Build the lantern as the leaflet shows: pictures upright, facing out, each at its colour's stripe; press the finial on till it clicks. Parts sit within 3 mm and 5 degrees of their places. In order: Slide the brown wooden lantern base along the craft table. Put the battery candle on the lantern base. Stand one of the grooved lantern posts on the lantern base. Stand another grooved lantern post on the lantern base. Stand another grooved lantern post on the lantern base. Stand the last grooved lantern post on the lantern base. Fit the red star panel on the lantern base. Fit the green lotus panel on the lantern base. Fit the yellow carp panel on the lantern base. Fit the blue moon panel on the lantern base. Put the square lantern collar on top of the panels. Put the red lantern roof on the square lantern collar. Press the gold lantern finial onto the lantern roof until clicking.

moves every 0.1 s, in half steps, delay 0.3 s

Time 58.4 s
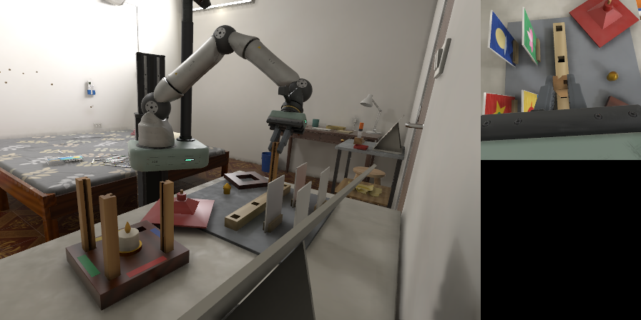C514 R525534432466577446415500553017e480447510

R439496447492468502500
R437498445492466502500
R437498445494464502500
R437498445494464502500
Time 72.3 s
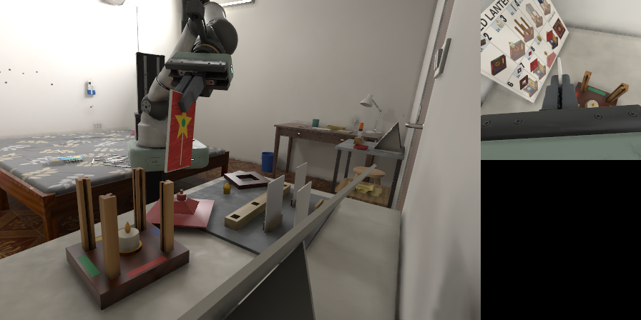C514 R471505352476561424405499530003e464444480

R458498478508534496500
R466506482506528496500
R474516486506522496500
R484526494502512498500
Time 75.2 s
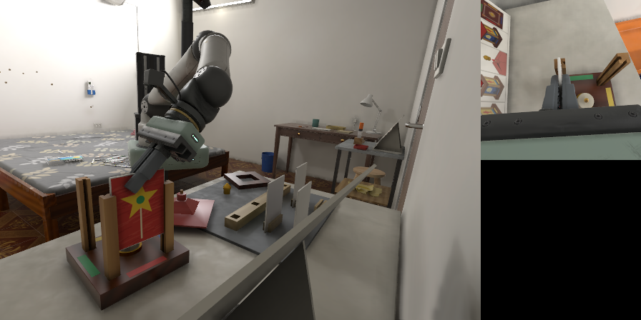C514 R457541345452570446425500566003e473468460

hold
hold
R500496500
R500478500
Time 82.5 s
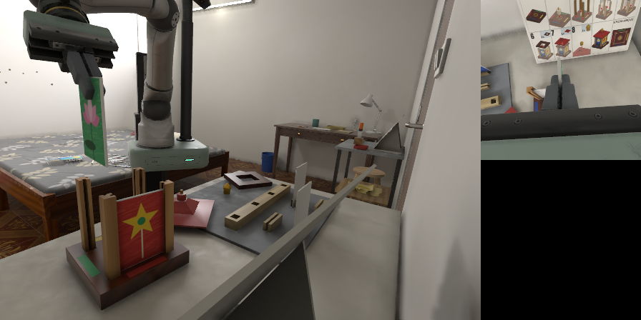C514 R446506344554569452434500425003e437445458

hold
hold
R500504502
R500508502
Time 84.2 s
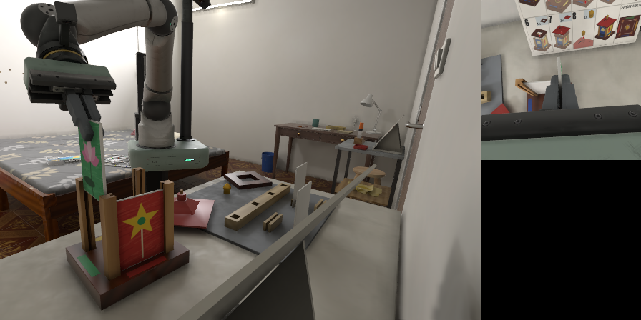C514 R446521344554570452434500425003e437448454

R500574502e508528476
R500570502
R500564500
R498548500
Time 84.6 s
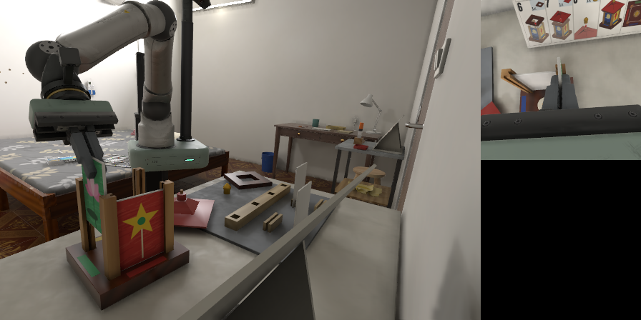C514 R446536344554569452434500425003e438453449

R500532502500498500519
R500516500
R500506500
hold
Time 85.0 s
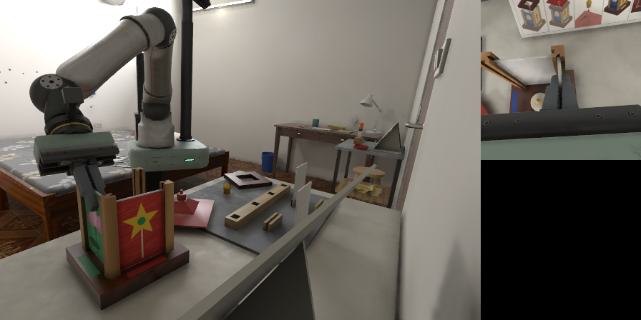C514 R446547344554569453434500425003e438458445

R500494500
R500478500
R502456500
R504432502500502500500
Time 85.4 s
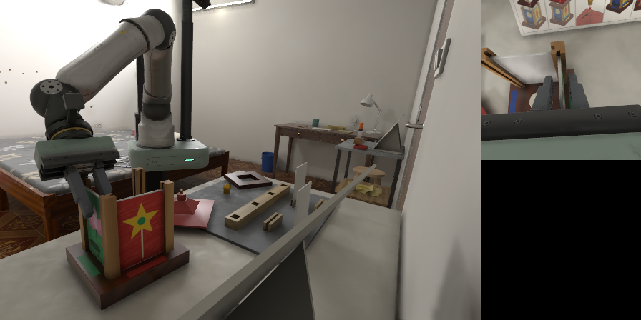C514 R446547344554569453434500425022e438458445

R510420508500506502500
R532432524502512500500
R552456539500520500500
R565482551500526500500
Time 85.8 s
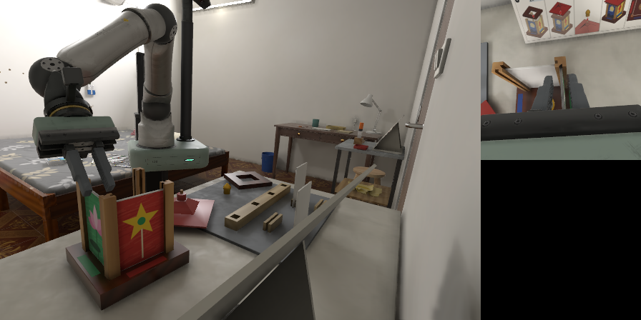C514 R447534345553570452433500426022e438451451

R571500559500530500500
R573510561500530502500
R573512561500530502506e537476568
R573512561500530500500e535482562
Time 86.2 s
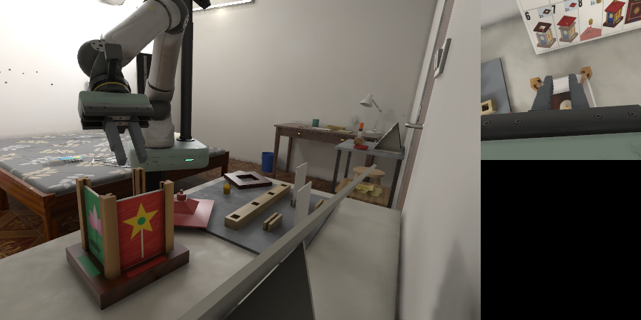C514 R460528356544569443420500440022e445441466

R573512561500530500500e531484558
R573510561500530500500e527488552
R575512563502530500500e508490536
R573512561500530500500e494490520
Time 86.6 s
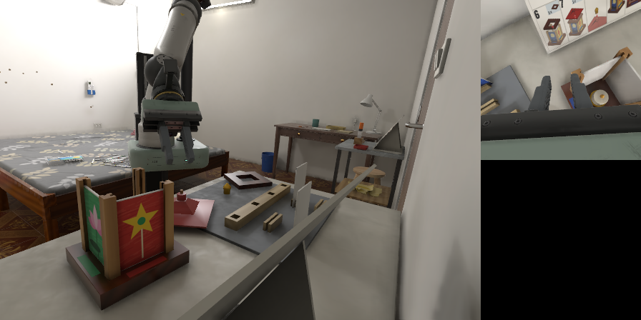C514 R477531369529569434409500460028e452437480

R571510561498530502500e506496516
R573512565500530502500e526506518
R573512565502530500500e538514520
R573512563502532500500e544520519
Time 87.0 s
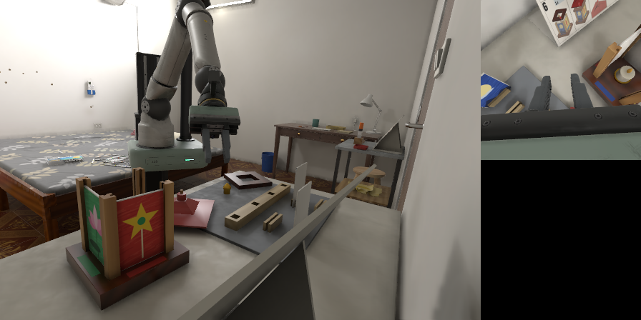C514 R493533382513569429402500482028e454435487

R573512563500530502500
R573512563500530500500
R571512563500530500500
R573512565500530500500
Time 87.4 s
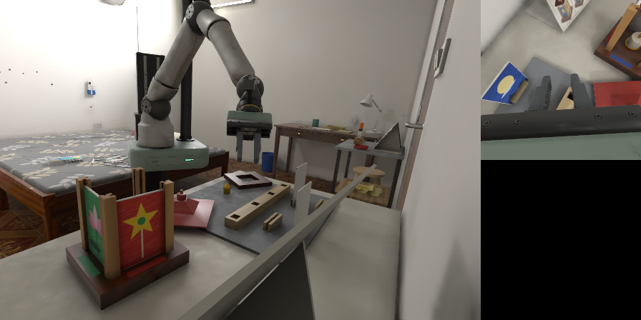C514 R509536397496570429400500505028e463439491

R573510565500530500500
R573510565500530502500
R573512565500530502500
R571512563500530500500
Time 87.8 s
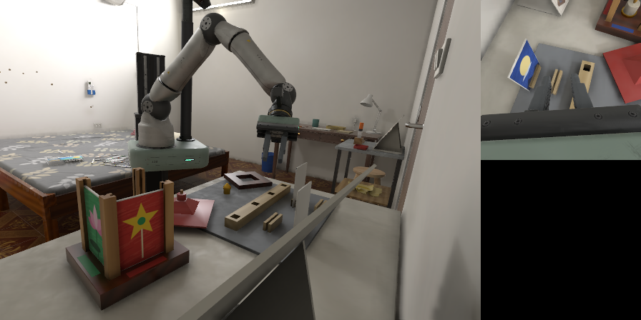C514 R525538411480570431404500528028e475447494

R567510559500528500500
R551508547498522500500
R536506532498514500500
R516502514500506500500
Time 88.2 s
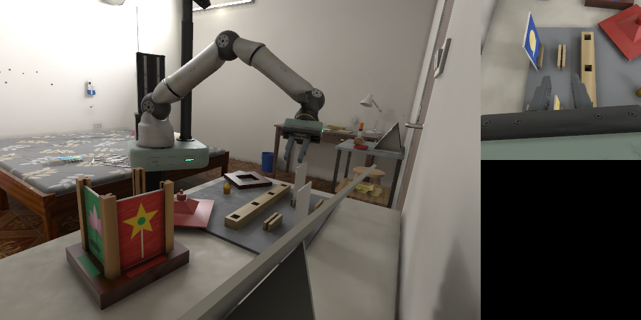C514 R541540425465570438413499549028e488460496

hold
R500500500
R500500500500500500500
R500504500
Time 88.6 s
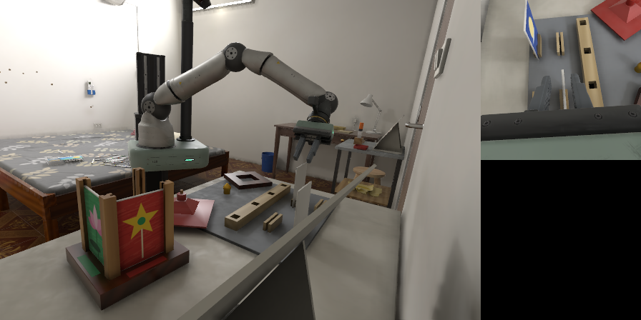C514 R546541429461570440416499555028e492466497

R500520498
R500540500
R500548500
R500544500
R500526500
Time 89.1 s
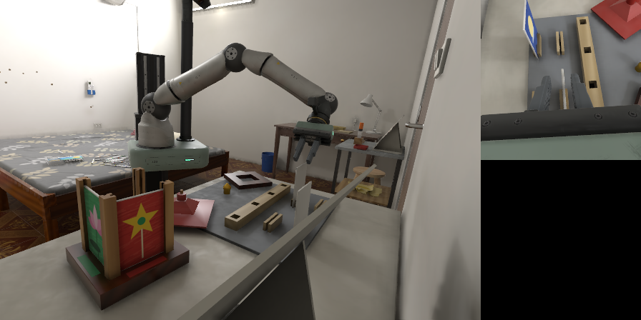C514 R546544429460570440416500555028e493468497

hold
hold
R500500500500500500472
hold
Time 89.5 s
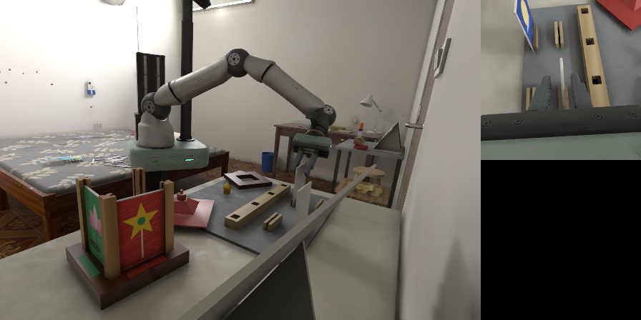C514 R546552429460570440416499555028e495470496

hold
hold
R500496500
R500478500
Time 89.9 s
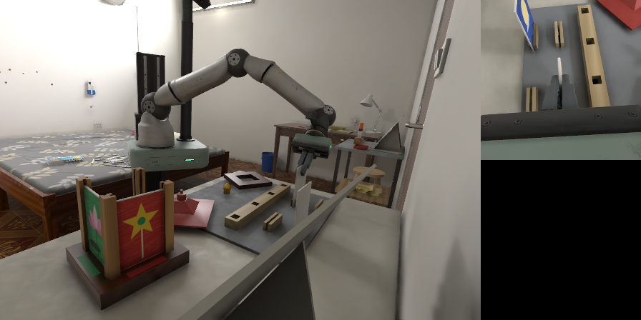C514 R546552429460570440416499555003e495470496

R500458500
R498442498
R492432494
R472426482
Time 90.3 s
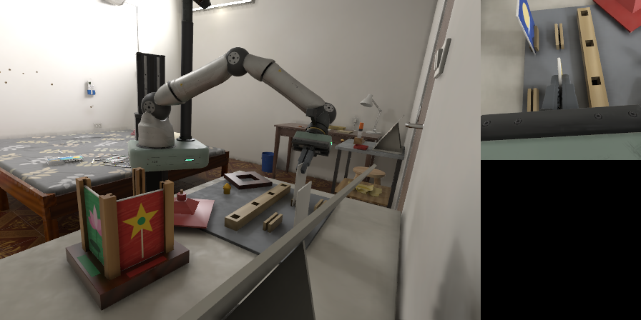C514 R546547429461570440416500554003e494468496

R450430467500502500500
R431448455500504500500
R421466449500504500500
R415476445500504500500
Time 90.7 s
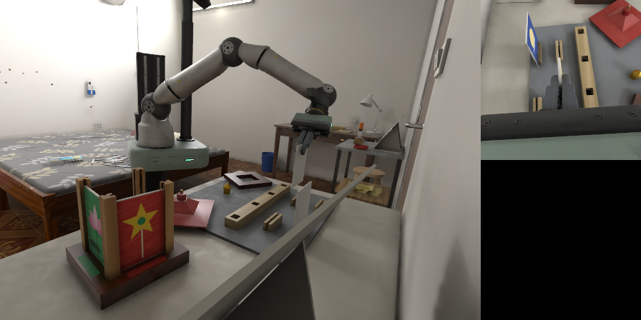C514 R540532425460570440416500555003e487458496

R415478445500504500500
R415478447
R415476447500504500500e460468492
R415476445
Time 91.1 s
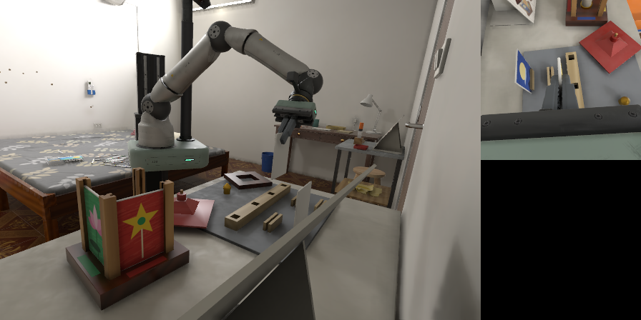C514 R522526414459570441418500557003e476448493

R417478445500504502500
R415478447500504502500
R415478447500504500500
R413476445
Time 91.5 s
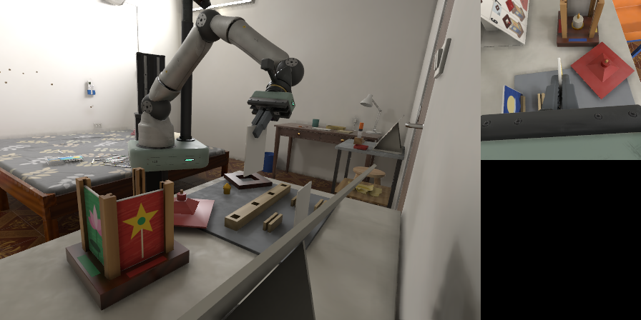C514 R503520402457570442419499559003e467441490

R415476445500504500500
R415478447
R415478447500504500500
R415478447
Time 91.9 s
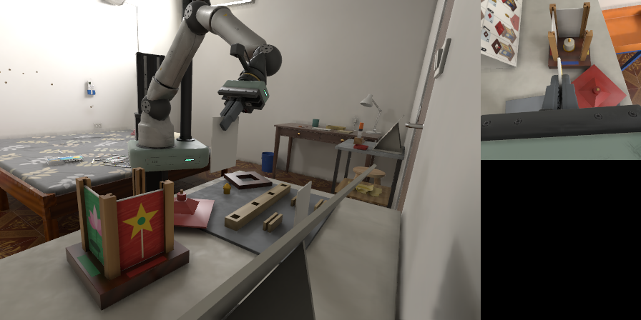C514 R484516390455570444421499562003e458437487

R417478445498502500500
R415476445498504500500
R415476445500504500500
R417478447
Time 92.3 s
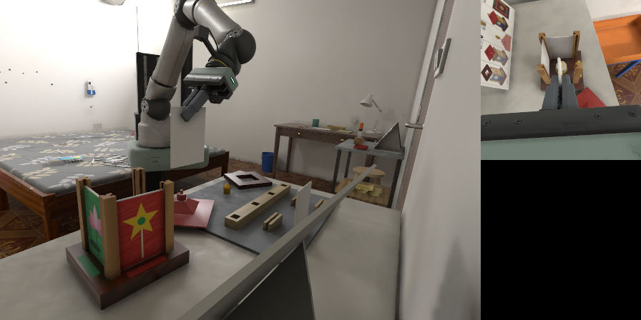C514 R465511378454570445423500563003e451435483

R419480449500502500500
R431490455500504500500
R446506465
R470522482
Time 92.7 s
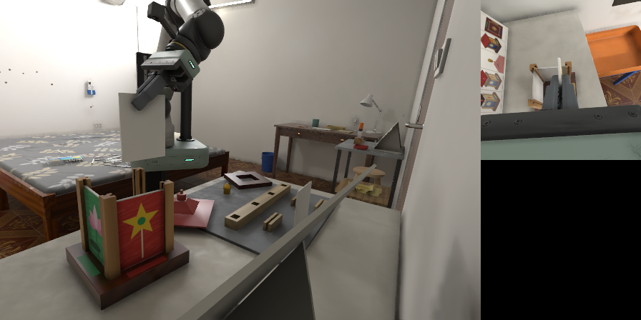C514 R446506366453570446424499565003e445434478

R488530494
R498522498
R500508500
hold
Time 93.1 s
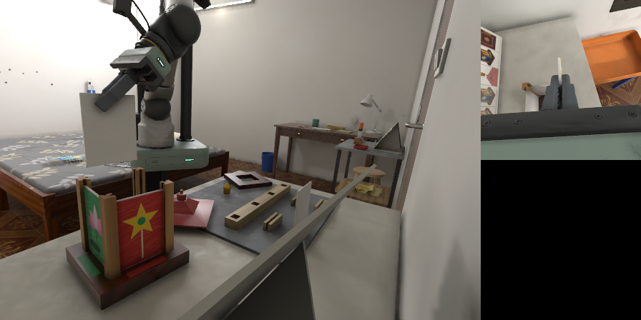C514 R438510361452570447425499566003e444436474

hold
R500502500
R500506502e510502502
R500510502
R502510500
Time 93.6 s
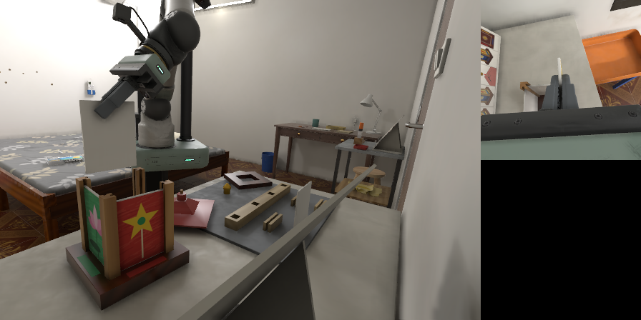C514 R438511361452570446425499566003e444436474

R498514500
R500518500
R500514500
hold
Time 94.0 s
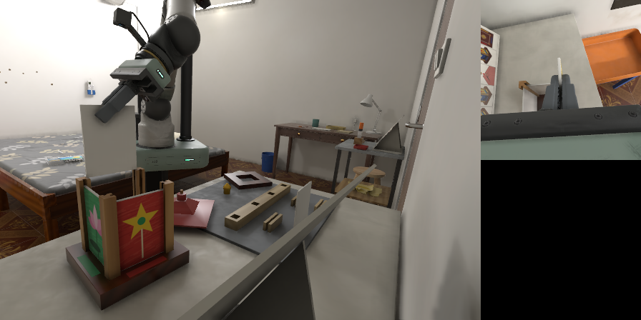C514 R438514361452570447425499566003e446437473

hold
hold
R500520500
R500542500
R502560500
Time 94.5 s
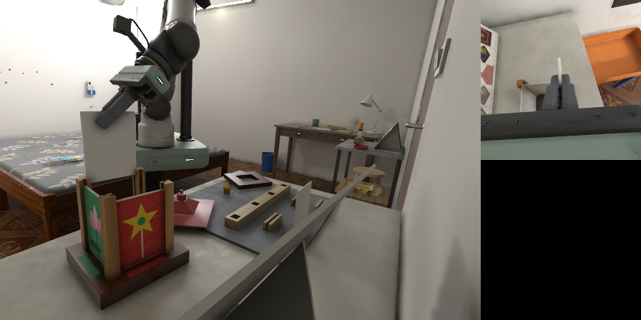C514 R438515361452570446425499566003e446437473

R500566502
R500570502
R500572500
R500570500
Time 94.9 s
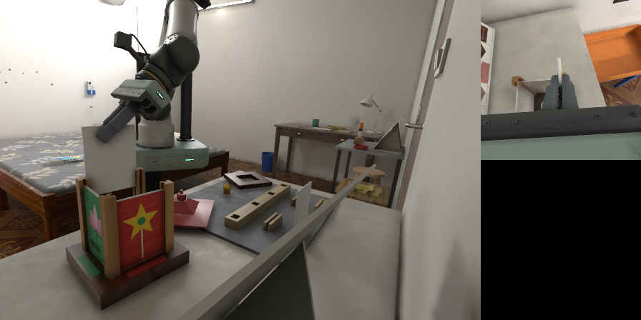C514 R438525361452570446425499566003e450441470

R500564502
R500548502
R500532500500500500519
R500516500
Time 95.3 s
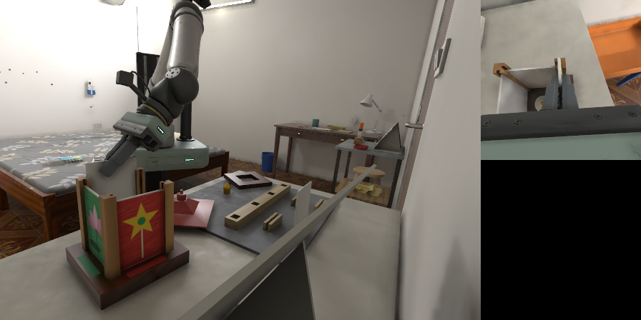C514 R438541361452570446425499566003e456448465

hold
R500500500
R500496500
R500476500
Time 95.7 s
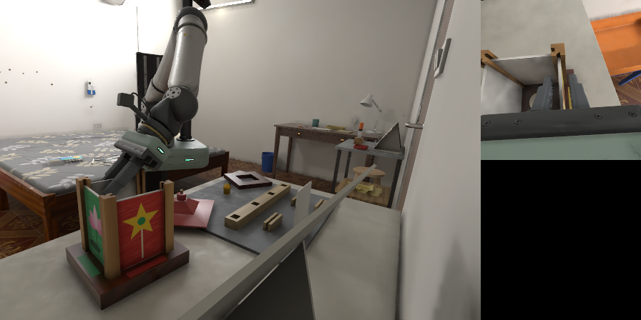C514 R438547362452570446425500566022e458450463

R502450500
R508428502
R520418504502500498500
R548438511506498494500
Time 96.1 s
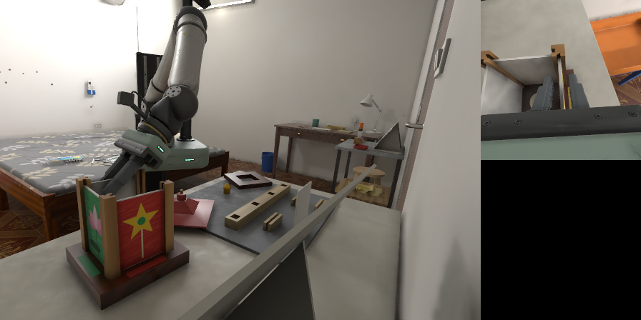C514 R438543362452570446425499566022e455447465

R576468517510496492500
R598496521514496490500
R606512525514496488506
R608520525514496488500
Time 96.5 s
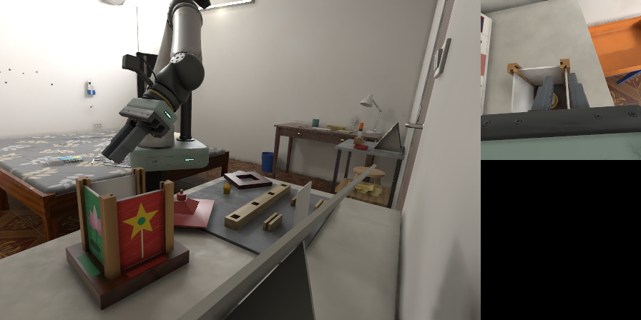C514 R446529363455573448424500565022e451442470

R608520525514496490500
R608520523514496490500
R608518525514496488500
R608518525514494488500
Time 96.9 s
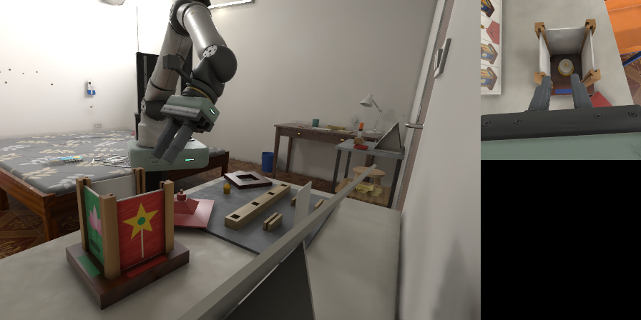C514 R469531369463581455422499563028e455445468

R608518525514494488500e536536486
R606518525514496488500
R606518527514496490500
R606518525514496490500
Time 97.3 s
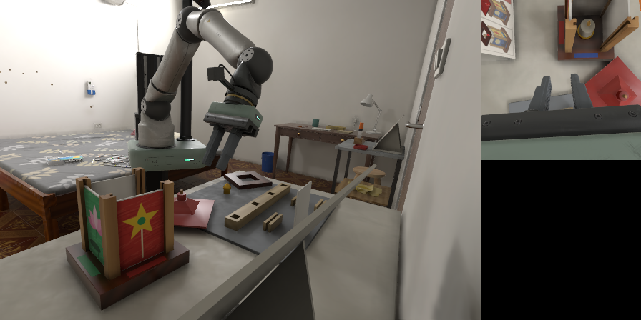C514 R493535374471588463420499560028e462452464

R608518525514494488500
R606518525514494488500
R598516523514496490500
R578514519512498492500
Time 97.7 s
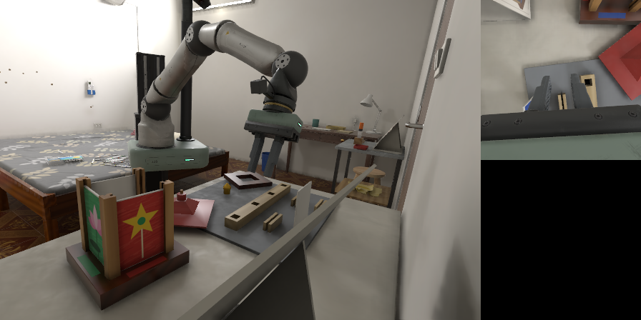C514 R517539380480594472418499557028e470464460

R554510513508498494500
R528504506
hold
hold
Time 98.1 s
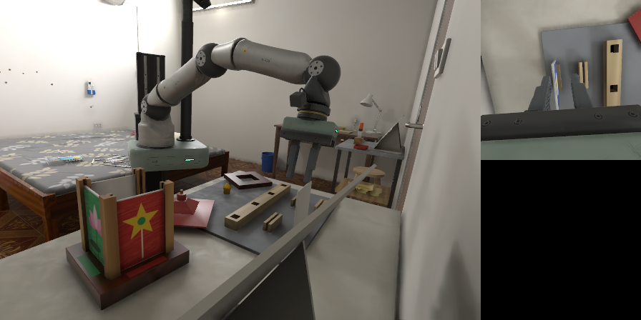C514 R536542384486597481416499555028e478479456

hold
R500522500
R500542500
R500548498
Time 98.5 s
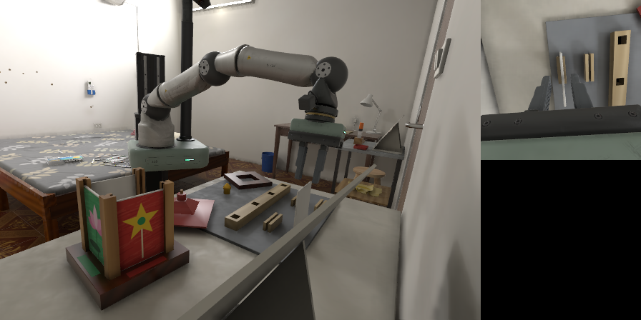C514 R538543385487597482416499554028e478480456

R500540500
R500524500
hold
hold
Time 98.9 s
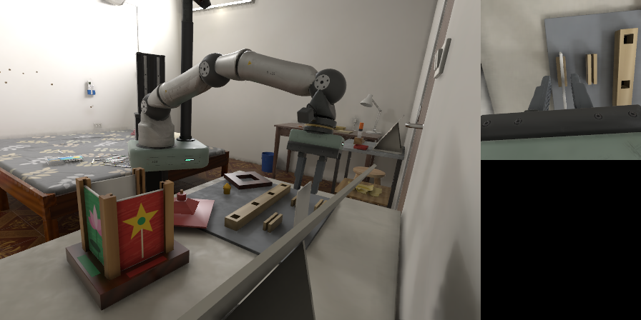C514 R538551385487597482416499554028e479482456

R500500500500500500472
hold
hold
hold
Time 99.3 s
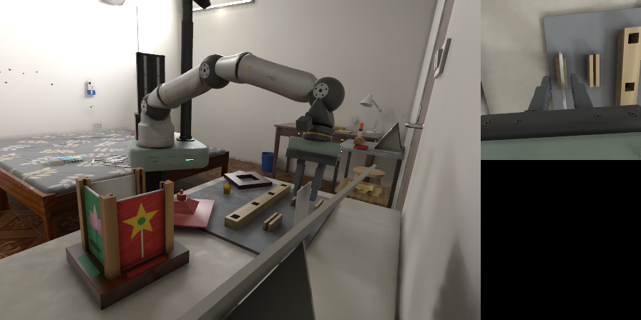C514 R538553385487597482416499554028e479483456

R500496500
R500478500
R500458500
R496442500500504500500
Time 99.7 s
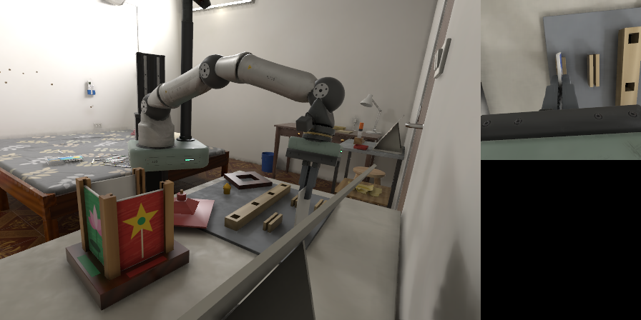C514 R538553385487597482416499554003e479483456

R490436496502508498500
R474448494504514498500
R460464492506524496500
R450474489506530496500
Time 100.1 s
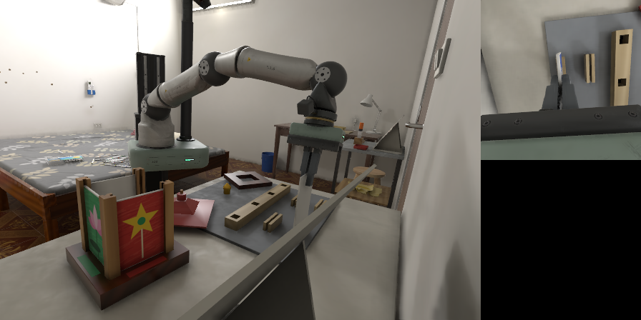C514 R537541385487598482418500557003e478480456

R444474489506534494500
R444476489506536494500
R444474487506534494500
R444476485506534494500
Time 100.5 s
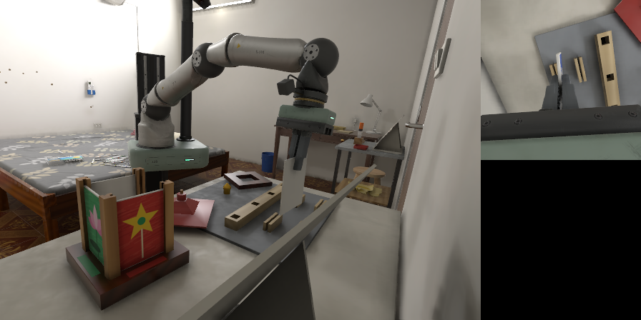C514 R527534382488599489432500573003e471473454

R444476487504536492500
R444476487504536494500
R442474487502536496500
R442474485502536496500
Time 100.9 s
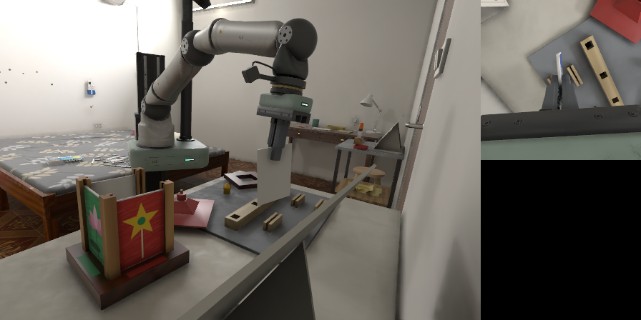C514 R514529380491600496454500589003e463465453

R442474485500536496500
R442476485500536500500
R442474485500534502500
R440474485500534502500
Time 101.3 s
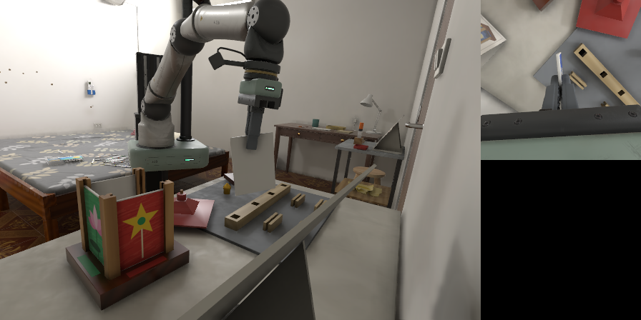C514 R502523377494600499480500598003e456459453

R440474485500536504500
R442476485500536506500
R442476485502536506500
R440474487502536508500
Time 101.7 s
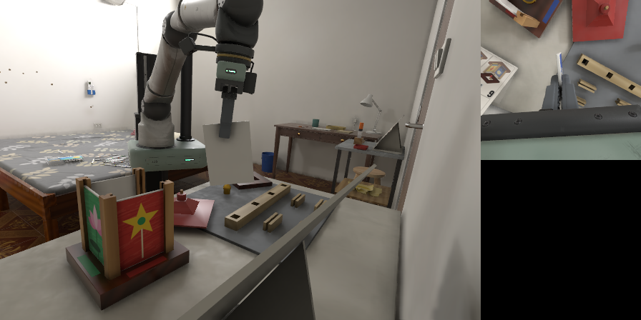C514 R488518374492600501507500600003e451455453

R440474487502534510500
R442476487504534508500
R442476487504534508500
R442476487504534508500
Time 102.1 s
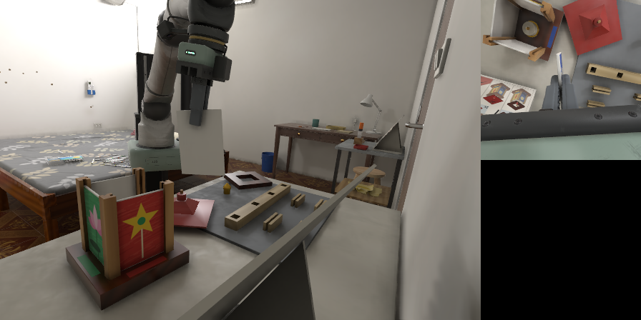C514 R475512371487599505534500594003e448455451

R446478489504534508500
R454490489504528508500
R466504494504520506500
R480522496504512502500
